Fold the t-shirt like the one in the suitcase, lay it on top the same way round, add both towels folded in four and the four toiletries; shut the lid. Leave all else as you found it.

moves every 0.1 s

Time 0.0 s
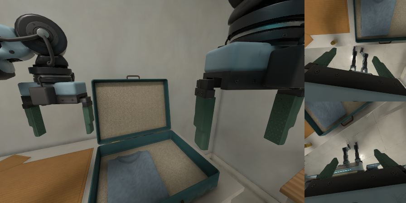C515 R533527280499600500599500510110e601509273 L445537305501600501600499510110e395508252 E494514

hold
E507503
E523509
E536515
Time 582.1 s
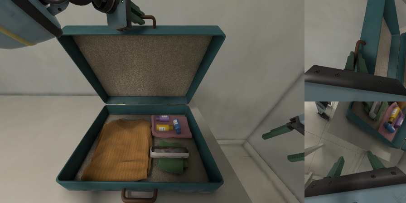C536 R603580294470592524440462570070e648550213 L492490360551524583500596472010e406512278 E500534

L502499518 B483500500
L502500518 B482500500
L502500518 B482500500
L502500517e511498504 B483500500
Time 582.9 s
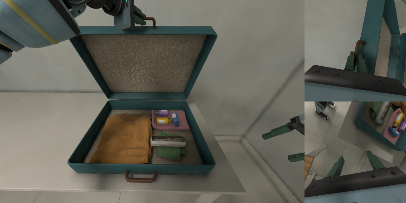C536 R603579294470592524439462570070e648550213 L492490374552524582500596473010e414513282 E500534

L501500516 B484500500
L501500516 B485500500
L501500515 B486500500
L501500515 B487500500
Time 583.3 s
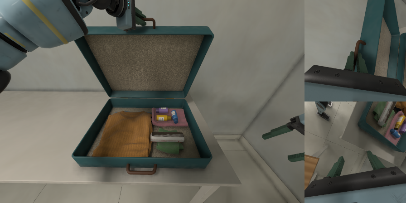C536 R603579294470592524439462570070e648550212 L492490380552524582500596473010e419514283 E500534

L501500514 B487500500
L501500513 B487500500
L501500512 B488500500
L501500512 B489500500
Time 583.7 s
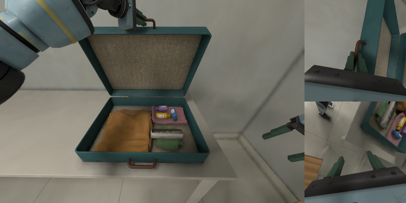C536 R603579294470592524440462570070e648550213 L492490385552523582500596473010e425515286 E500534

L501500512 B490500500
L501500511 B491500500
L501500510 B491500500
L501500509 B492500500
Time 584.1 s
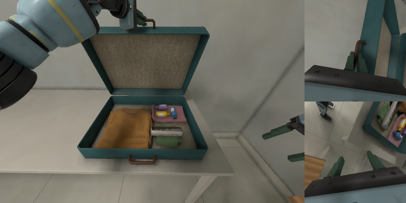C536 R603579294470592524440462570070e648550212 L492490389552523582500596473010e430515286 E500534

L501500507 B493500500
L501500507 B494500500
L501500507 B494500500
L501500505 B495500500
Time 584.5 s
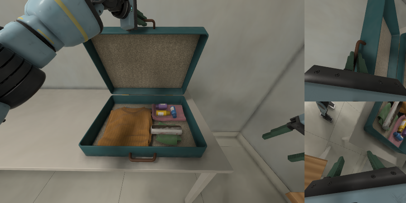C536 R603579294470592524440462570070e648550212 L492490392552523582500596473010e434515286 E500534

L501500504 B496500500
L501500504
B498500500
hold
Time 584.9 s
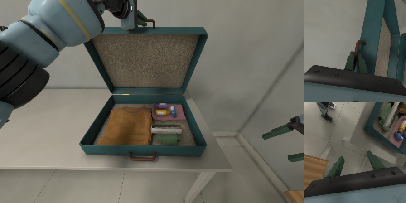C536 R603579294470592524440462570070e648550212 L492490393552523582500596473010e436515286 E500534

L501500501
hold
hold
L500499499500500499500
L500500495
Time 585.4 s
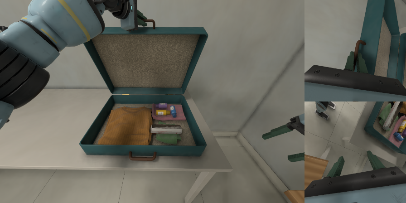C536 R603579294470592524440462570070e648550212 L492490393552523582500596473010e436515286 E500534

L500502491499500499500
L500504485498500499500
L500506481497499499500
L500507480497499499500
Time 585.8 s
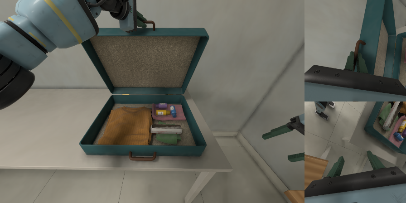C536 R603579294470592524440462570070e648550212 L492492387551526582500595470010e427515285 E500534

L500507480497500499500
L501508480497501499500
L501508480497500499500
L501508480497500499500
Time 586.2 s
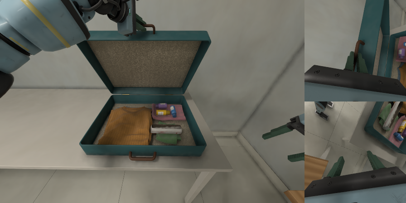C536 R603579294470592524440462570070e648550212 L492495379550529582500594466010e418515284 E500534

L501509481497501499500
L501509481497501499500
L501509481497500499500
L501509481497500499500
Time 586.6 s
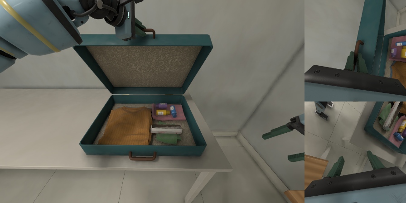C536 R603579294470592524440462570070e648550212 L492500371550532581500593463010e412516282 E500534

L501509481497501499500
L501510481497501498500
L501510481497500498500
L501510482497500499500
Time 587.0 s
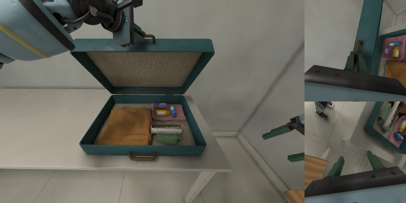C536 R603579294470592524440462570070e648550212 L492504364550535579501591459010e406517280 E500534

L501511482497501499500
L501511482497501499500
L501511482497500499500
L501511482497500499500
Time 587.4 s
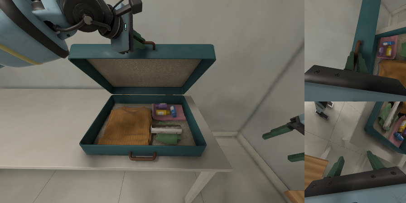C536 R603579294470592524440462570070e648550212 L492510355550539578500589455010e402518278 E500534

L502512483497501499500
L502512483497501499500
L502512483497500499500
L502513483497500498500
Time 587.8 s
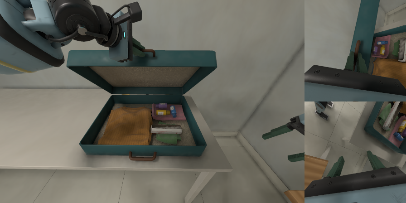C536 R603579294470592524440462570070e648550212 L492515348549542576500587451010e399520277 E500534

L502513483497501498500
L502513484497501499500
L502513484
L502514484498501499500
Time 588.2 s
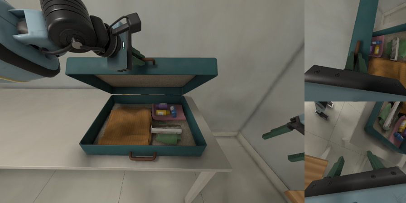C536 R603579294470592524440462570070e648550212 L492522342550545574500586448010e396522276 E500534

L502514484497501499500
L502514485497500499500
L502514485497500498500
L502514485497500498500
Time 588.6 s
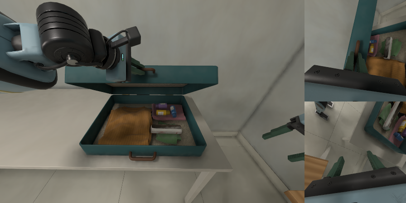C536 R603579294470592524440462570070e648550212 L492529335550548572501583445010e393524275 E500534

L502515486497501499500
L502515486497501499500
L502515486497500499500
L502515487497500499500
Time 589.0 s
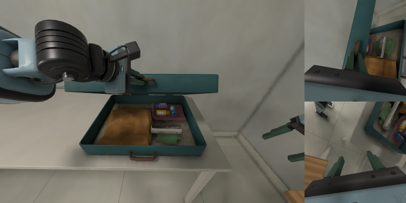C536 R603579294470592524440462570070e648550212 L492536330550551570501581441010e392527275 E500534

L502515488
L502513490498501499500
L502509493
L502504496
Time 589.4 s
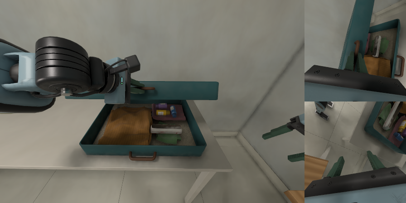C536 R603579294470592524440462570070e648550212 L492542326550553569500579439010e390529275 E500534

hold
hold
hold
L502500499499500498500
L502503497
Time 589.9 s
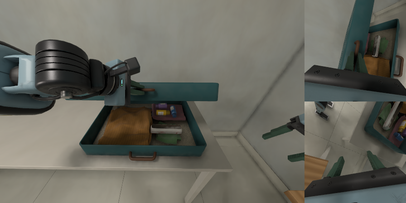C536 R603579294470592524440462570070e648550212 L492542325550553568501579439010e390530275 E500534

L502508494499500499500
L502512491498500499500
L502515490497501498500
L502515490497501498500
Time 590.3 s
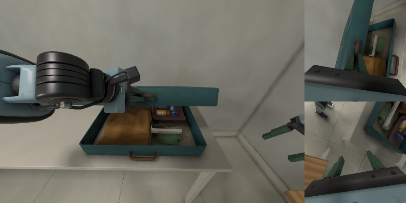C536 R603579294470592524440462570070e648550212 L492548322550555567501577436010e389532275 E500534

L502515491
L502515491498500499500
L502516491497500499500
L502516491497500498500
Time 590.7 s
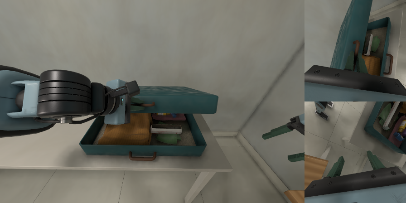C536 R603579294470592524440462570070e648550212 L492555318550557565501575434010e389538276 E500534

L502516492498500498500
L502516492498500499500
L502516492498500499500
L502516492498500498500
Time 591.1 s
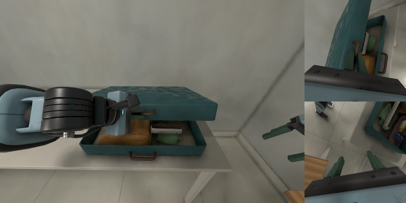C536 R603579294470592524440462570070e648550212 L492561315550559563501573431010e390549277 E500534

L502516492497501498500
L502516493497501499500
L502517493498500499500
L502517493498500499500
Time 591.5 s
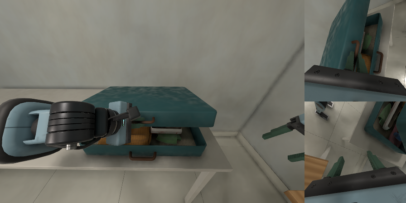C536 R603579294470592524440462570070e648550212 L492568312551561561501570429010e390556276 E500534

L502517494497500499500
L502517494
L502517494498500498500
L502517494497500498500
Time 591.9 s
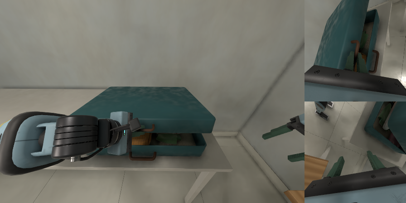C536 R603579294470592524440462570070e648550212 L492576310550563559501568427010e390564275 E500534

L502517495
L502517495498501499500
L502518495498501499500
L502518496498500499500
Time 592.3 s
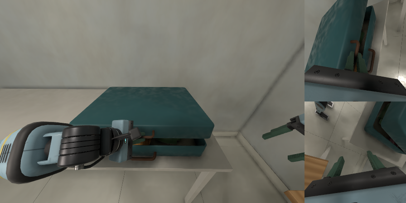C536 R603579294470592524440462570070e648550212 L492585308551565556501565424010e390570273 E500534

L502518496498500499500
L502517496
L502515497499500499500
L502511497
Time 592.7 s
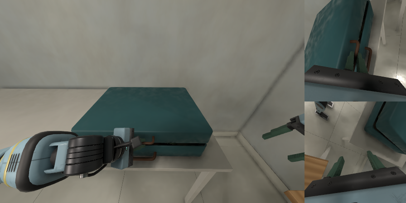C536 R603579294470592524440462570070e648550212 L492592306551566555501564423010e389574271 E500534

L502507498
hold
hold
hold
L502500499
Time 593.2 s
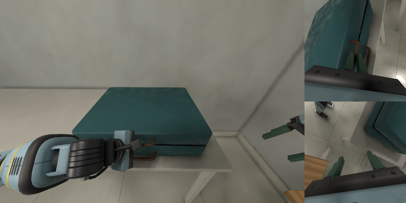C536 R603579294470592524440462570070e648550212 L492594306551566555501564423010e389576270 E500534

L503501499e504510498
L503502499e505514497
L502502499e504512496
L502503499e503511495
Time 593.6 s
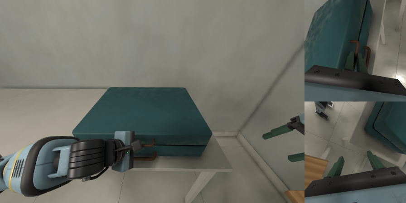C536 R603579294470592524440462570070e648550212 L492595306551566555501564423010e390579269 E500534

L502503499e504512495
L503504499e504512496
L503503499e504511496
L503503499e504511496
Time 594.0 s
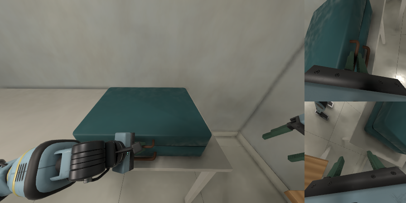C536 R603579294470592524440462570070e648550212 L492597306550566555501564423010e391584268 E500534

L503503499e504512495
L503503499e504512495
L503503499e504511495
L503504499e504512494
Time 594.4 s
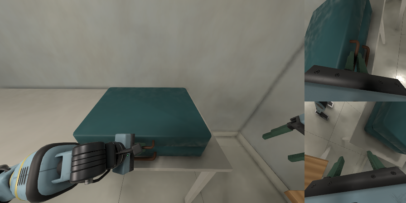C536 R603579294470592524440462570070e648550212 L492598306551566555501564423010e392588266 E500534

L503505499e504512494
L501498499500500499500e500498501
hold
hold
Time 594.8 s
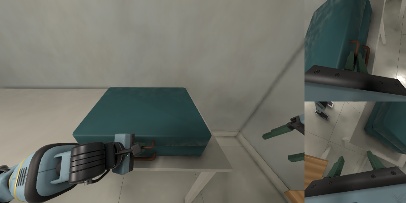C536 R603579294470592524440462570070e648550212 L492598305551566556501564423010e392588265 E500534

hold
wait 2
L502499500
L503500500e504505499
Le505509497
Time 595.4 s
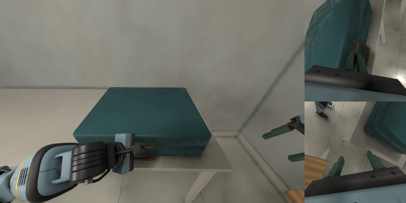C536 R603579294470592524440462570070e648550212 L492598306551566556501564423010e393589265 E500534

L502501500
L502501500e505511495
L502502500e506512495
L502502500499500499500e506512495
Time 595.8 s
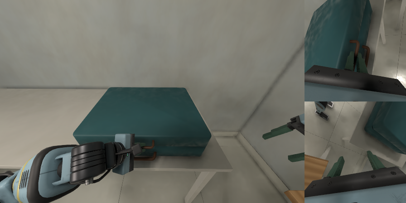C536 R603579294470592524440462570070e648550212 L492598306551566556501564423010e394592264 E500534

L502503500e506511495
L501498500500500499500e500497502
Le498493504
hold
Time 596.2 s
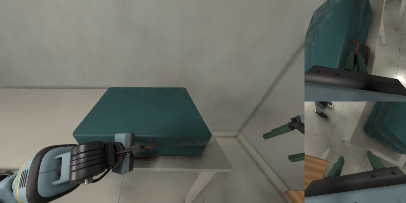C536 R603579294470592524440462570070e648550212 L492598305551566555501564423010e394592264 E500534

hold
hold
hold
L500498499
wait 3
L500501500500500500510
hold
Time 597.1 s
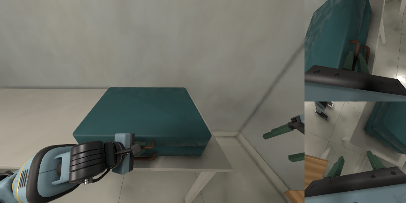C536 R603579294470592524440462570070e648550212 L492598305551566555500564423015e394592264 E500534

hold
L500500500
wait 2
L500499499
L499497498499500500503e503505498
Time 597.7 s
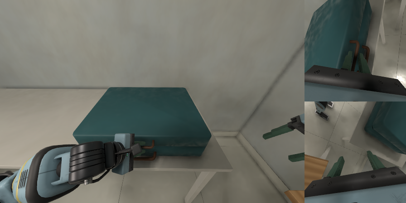C536 R603579294470592524440462570070e648550212 L492597305551566555501564423020e394592264 E500534

L497494495e503507497
L494493493e500505496
L493492493
L493491493
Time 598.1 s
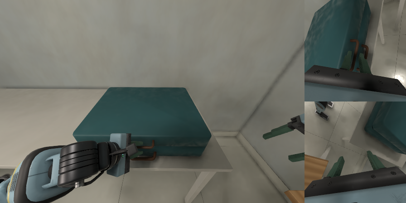C536 R603579294470592524440462570070e648550212 L490594302551566555501563423023e394594263 E500534

L494493494
L495495496e501503498
L498497498
hold
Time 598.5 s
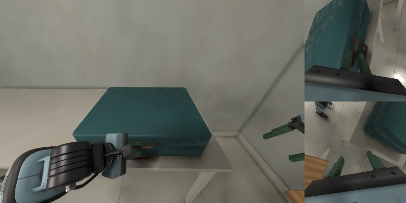C536 R603579294470592524440462570070e648550212 L488592301551566555501563423023e394594262 E500534

R500500500
hold
B499500500
B491500500
B476500500
B461500500
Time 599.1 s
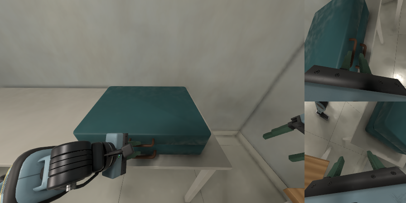C536 R603579293470593524439463570070e648549210 L488592300551567554501563422023e394594260 E500534

B450500501
B446500501
L500500500500499500500 B450500501
B460500500
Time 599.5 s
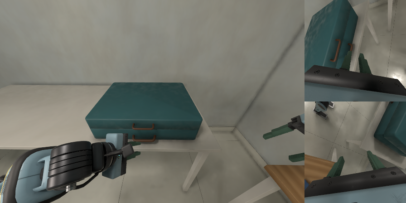C536 R603579294470592524440462570070e648550213 L488592301551566555501564423023e394594263 E500534

B475500500
hold
hold
hold
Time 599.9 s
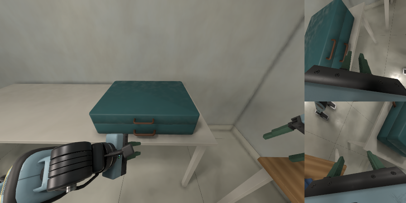C536 R603579294470592524440462570070e648550212 L488592301551566555501563423023e394594262 E500534

hold
hold
hold
hold
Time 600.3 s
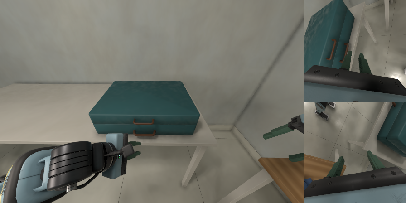C536 R603579294470592524440462570070e648550212 L488592301551566555501563423023e394594262 E500534

R500500501500500500540 L500500501500500500540
L500500500500500500540
L500500499500500500540
L500500500500500500540
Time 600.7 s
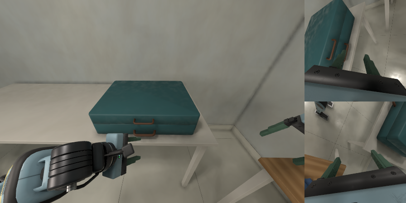C536 R603579294470592524440462570100e648550212 L488592301551566555501563423061e394594262 E500534

L500500500500500500540
L500500500500500500534
hold
hold
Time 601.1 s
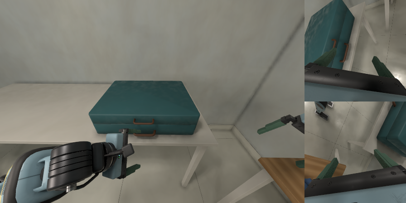C536 R603579294470592524440462570110e648550212 L488592301551566555501563423110e394594262 E500534

hold
hold
hold
hold
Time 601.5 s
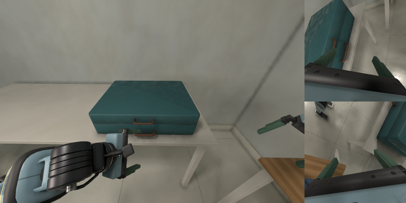C536 R603579294470592524440462570110e648550212 L488592301551566555501563423110e394594262 E500534

hold
hold
hold
hold
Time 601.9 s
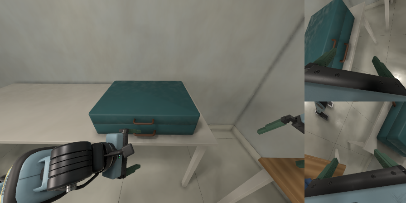C536 R603579294470592524440462570110e648550212 L488592301551566555501563423110e394594262 E500534

done
